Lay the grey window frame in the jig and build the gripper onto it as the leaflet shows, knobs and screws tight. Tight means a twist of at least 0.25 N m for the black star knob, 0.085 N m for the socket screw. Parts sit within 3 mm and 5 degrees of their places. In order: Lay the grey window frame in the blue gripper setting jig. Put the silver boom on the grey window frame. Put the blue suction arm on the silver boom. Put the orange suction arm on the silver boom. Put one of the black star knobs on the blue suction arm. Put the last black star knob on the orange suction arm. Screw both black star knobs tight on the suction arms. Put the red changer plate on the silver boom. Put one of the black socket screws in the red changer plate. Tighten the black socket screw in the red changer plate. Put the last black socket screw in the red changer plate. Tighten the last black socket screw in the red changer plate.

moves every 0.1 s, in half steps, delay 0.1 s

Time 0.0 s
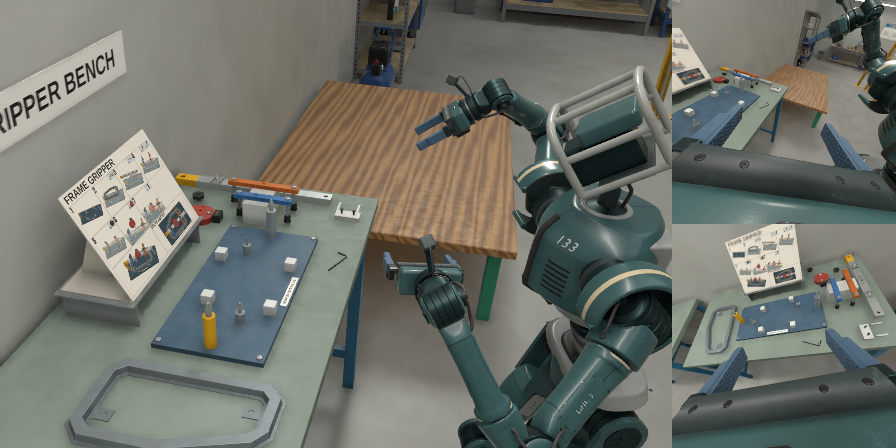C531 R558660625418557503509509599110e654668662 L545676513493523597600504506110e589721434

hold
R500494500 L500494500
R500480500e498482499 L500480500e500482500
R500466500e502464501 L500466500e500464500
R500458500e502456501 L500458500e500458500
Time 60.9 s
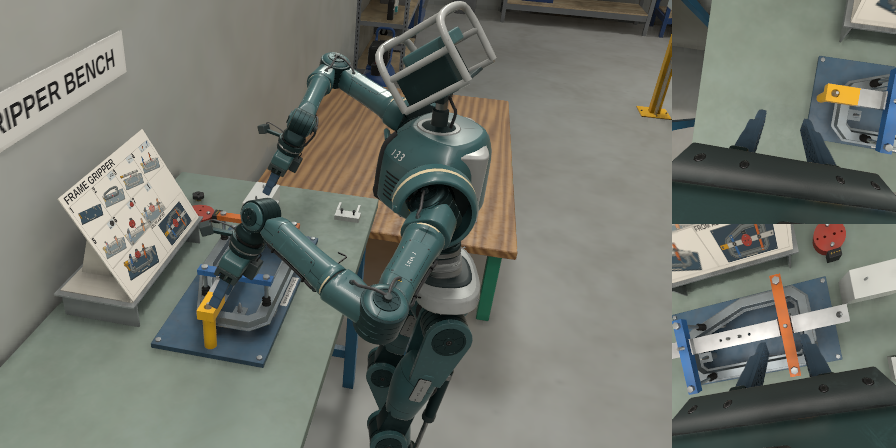C531 R464699639461592508522500598045e507643706 L448707517460592498525513596049e526679473

R498410499
R498422499
R500444500
R500466500
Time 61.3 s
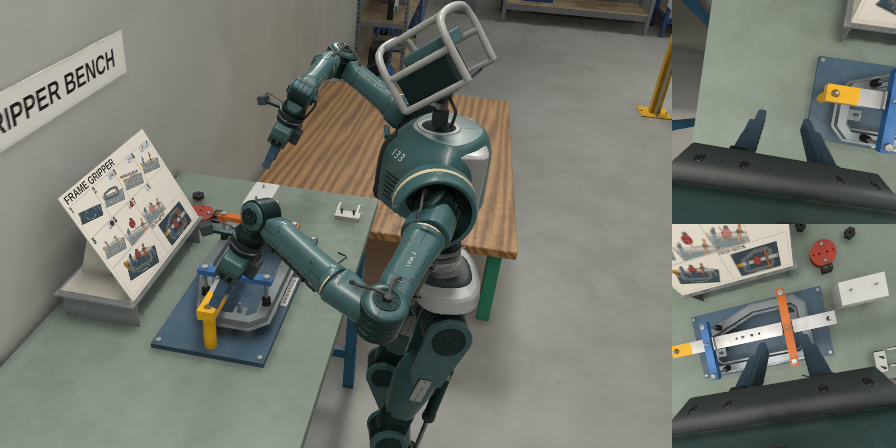C531 R464684639461592508522500598045e509637706 L448707516460592498525513596049e526679473

R498484499
hold
hold
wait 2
R500504500 L500504500
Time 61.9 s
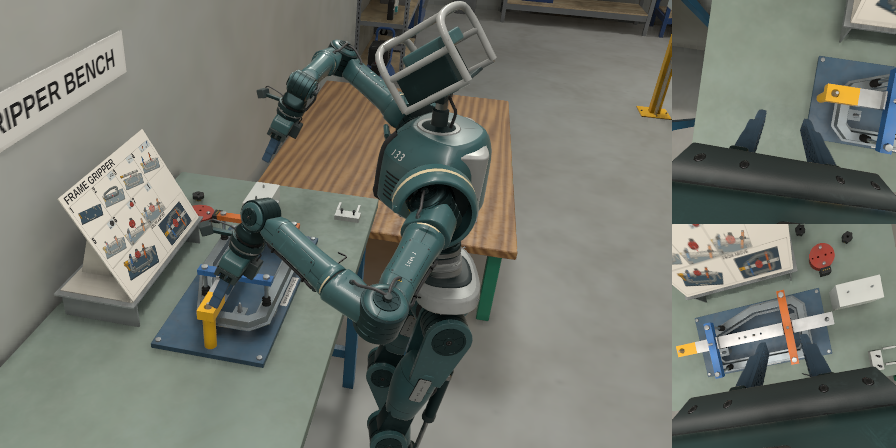C531 R464683639461592508522500598045e509636706 L448707517460592498525513596049e526679473

R500512500e504506501 L500512500e499516502
R500524500e504520501 L500524500e499530502
R500536500e502534501 L500536500e500538500
R500546500e499542502 L500546500e502542501
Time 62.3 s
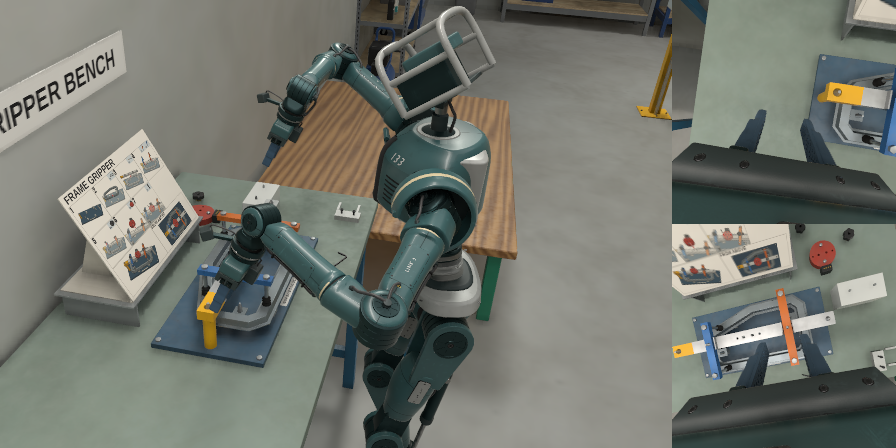C531 R464689639461592508522500598045e510640706 L448714516460592498525513596049e526684473

R500548500e499544502 L500550500e502542499
R500546500e499544502 L500546500e502542501
R500540500e500540500 L500538500e500540500
R500538500e502538501 L500536500e500538500
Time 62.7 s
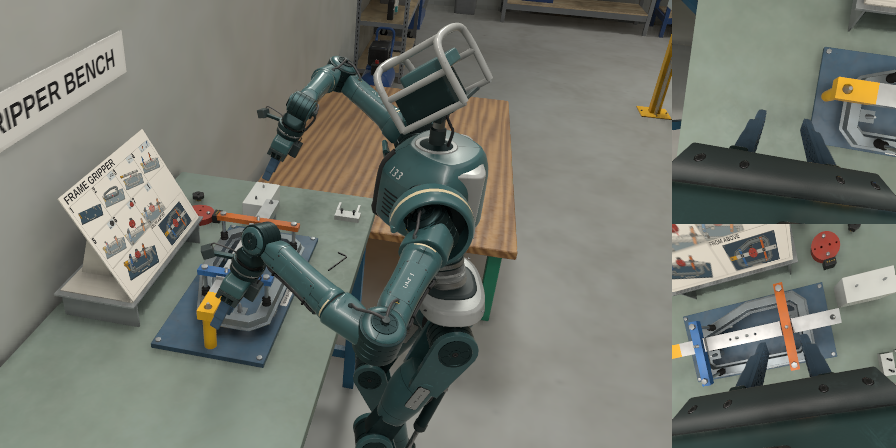C531 R464699639461592508522500598045e510650706 L448724517460592498525513596049e526693473

R500542500e500542500 L500542500e500542500
R500542500e500542500 L500544500e500542500
R500542500e500542500 L500542500e500542500
R500542500e500542500 L500540500e500542500
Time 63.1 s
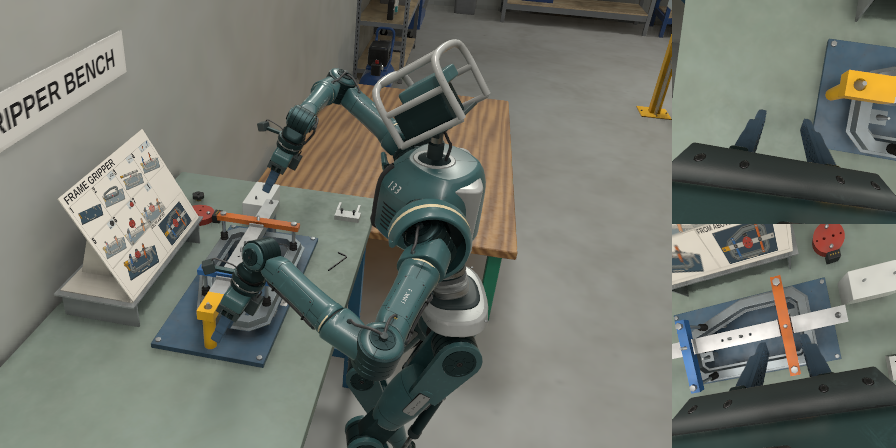C531 R464709639461592508522500598045e510659706 L448733516460592498525513596049e526702473

R500542500e500542500 L500540500e500542500
R500540500e500542500 L500542500e500542500
R500540500e500540500 L500540500e500542500
R500538500e500538500 L500538500e500540500
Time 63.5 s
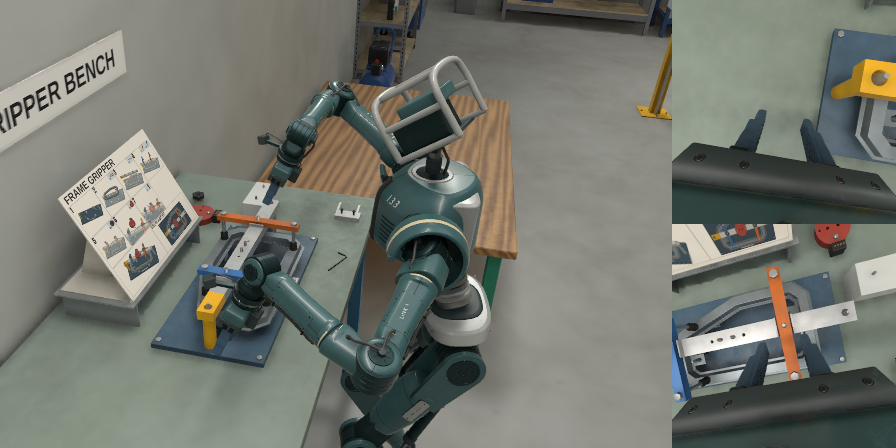C531 R464718639461592508522500598045e510668706 L448742516460592498525513596049e526712473

R500528500e502534501 L500528500e498536501
R500516500e502524499 L500516500e496526501
hold
hold
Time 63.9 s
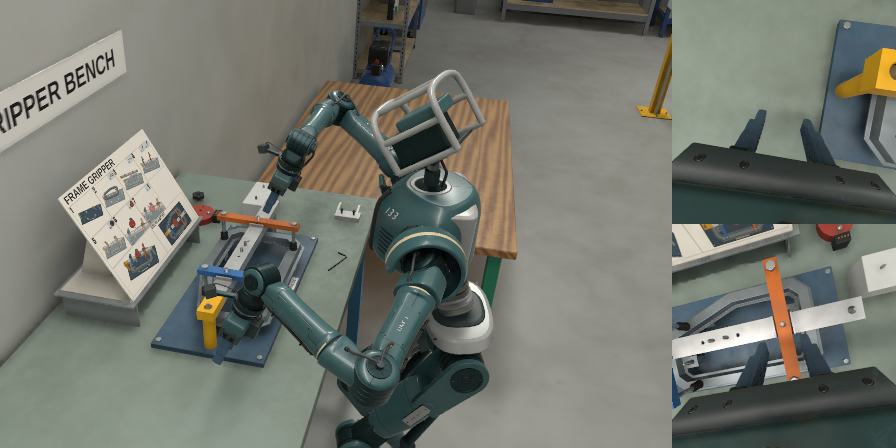C531 R464721639461592508522500598045e510674706 L448745516460592498525513596049e525717473

hold
hold
hold
B500499503
B499494512
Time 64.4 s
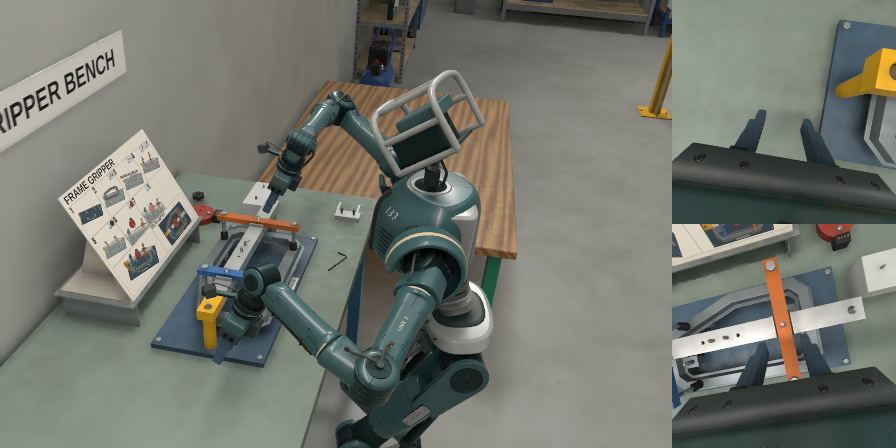C531 R464721639461592508521500598045e510673705 L448745516460592498525513596049e526717473

B497486524
B496479537
B495473547
R500500500 B494470554
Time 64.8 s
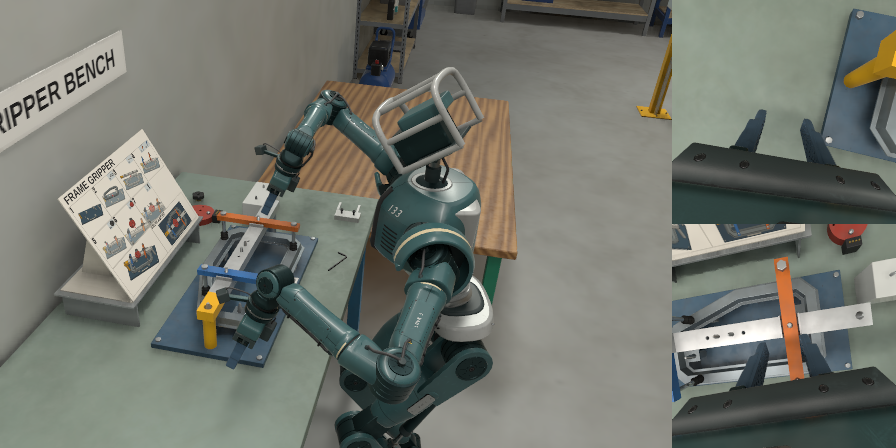C531 R462721635461592504509500600045e500673707 L462745511461592493513513598049e541717477

B494468557
B495469556
B495471552
B495475544
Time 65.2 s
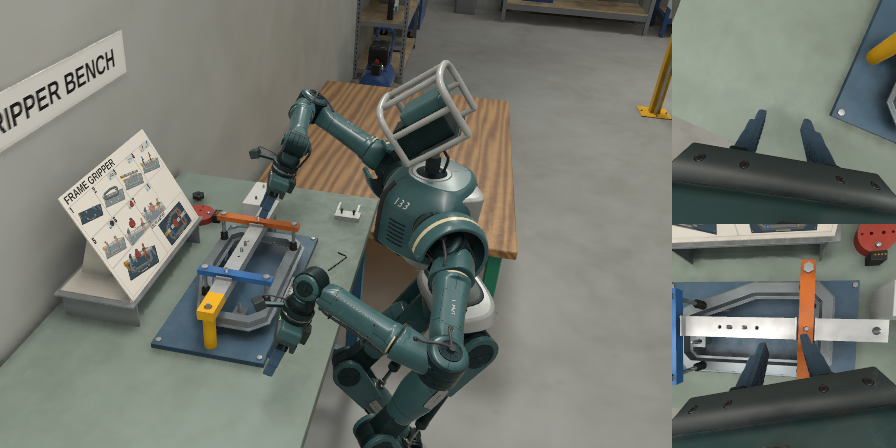C531 R460721630461592498494500600045e486673706 L478745508462592487498513599049e565717487

B496481534
B498488522
B499495510
hold
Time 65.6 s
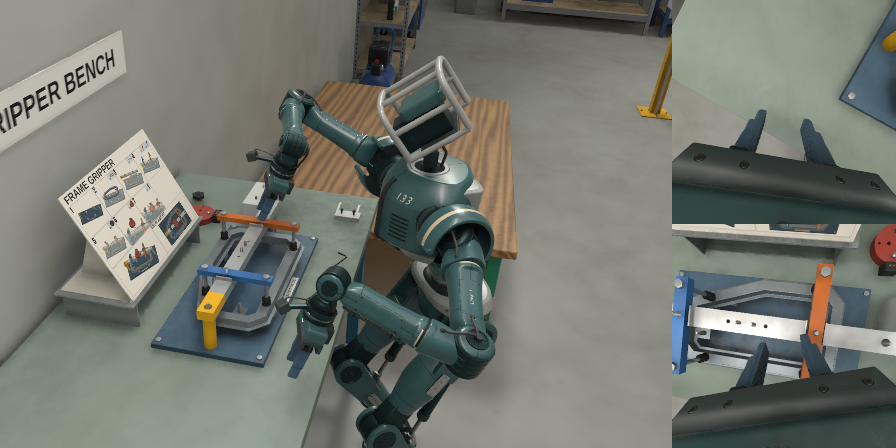C531 R459721628461592495486500599045e479673706 L487745507463592485490513599049e575717493

hold
hold
hold
hold
R490500512 L500486500502496501500
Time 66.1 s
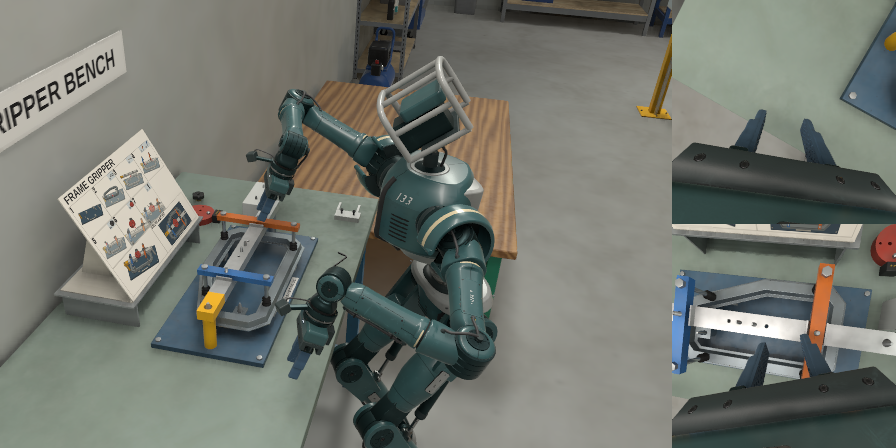C531 R459721628461592495487500599045e480673706 L487745507463592485491513599049e574717493

R479500527499500502503 L500468500504492501500
R460500551499500504500 L500442500504488501500
R444502569499500504500 L498420499506482502500
R431504578498500506500 L498404501509478505500
